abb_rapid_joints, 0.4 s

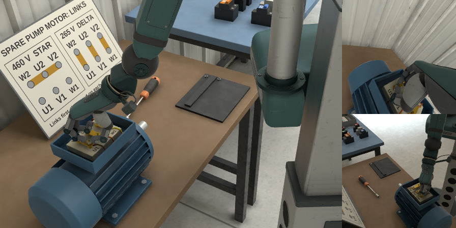R joints -95 45 112 -20 12, -15 575 207, -14 11 -98, 8 99 10, 4, tips 19 33 105, 19 60 107, 6 45 72. Torso joints 774. Base. Camera -720 336 868, 77 5 -64, 1 -100 -6
MoveAbsJ [-95.3,45.2,111.6,-20.1,12.2], vmax, fine, tool0;
g_MoveTo 3.7;
Set_thumb [18.7,33.4,104.9];
Set_index [18.7,59.6,107.3];
Set_middle [6.4,44.5,72.4];
Set_torso [774.0];
Set_base [0.0,0.0,0.0];

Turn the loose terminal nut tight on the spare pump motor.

MoveAbsJ [-95.3,45.1,111.6,-20.0,12.3], vmax, fine, tool0;
g_MoveTo 0.1;
Set_thumb [8.3,35.9,105.1];
Set_index [26.9,55.3,107.7];
Set_middle [6.3,44.5,71.6];
